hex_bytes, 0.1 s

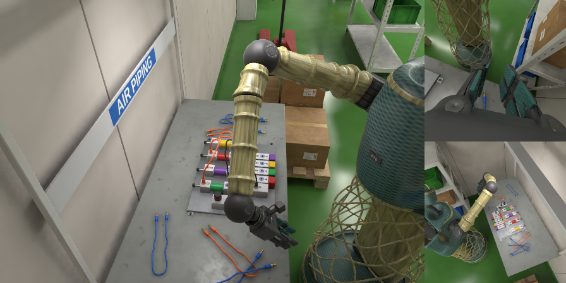R 202 885 573, 68 73 4, -1 6 -100, 30. Base. Camera 1078, -3 64 77, 100 4 0

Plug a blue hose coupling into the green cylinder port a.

6A67F58558788F377ABCC800800800
